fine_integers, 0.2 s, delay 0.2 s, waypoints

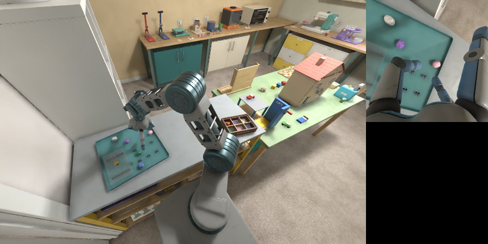R 581 132 917, 31 4 -95, -22 -97 -11, 42, tips 0 -31 157, 124 0 138, 0 30 158, -124 0 138. Base. Head -25 49. Camera 11 130 1565, 60 -28 -75, -43 -91 0
58115,13172,91729,-30033,3633,-4750,4200,0,-3059,15747,12390,0,13826,0,3041,15771,-12391,0,13806,0,0,0,-4392,8489

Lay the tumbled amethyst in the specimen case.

60132,22168,88729,-31141,2153,-1158,4204,0,-3063,15745,12362,0,13915,0,3050,15766,-12308,0,13890,19,1,1,-4388,8489
